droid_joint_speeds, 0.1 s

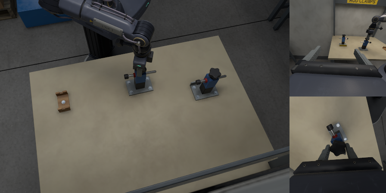R joints -101 -31 -100 101 -51 79 -8, 394 -395 168, 0 0 -100, -35 94 0, 50. L joints 40 -17 -5 133 69 77 49, 338 230 326, 69 -71 -16, -72 -69 -4, 110. Torso joints 533. Base. Camera 647 -891 1074, -17 39 -90, 87 50 5

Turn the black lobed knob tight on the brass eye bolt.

[-0.13, 0.25, -0.35, 0.00, 0.25, -0.20, 1.71, 0.60, 0.00, 0.00, 0.00, 0.00, 0.00, 0.00, 0.00, 0.00, 0.000, 0.000, 0.000, 0.00]
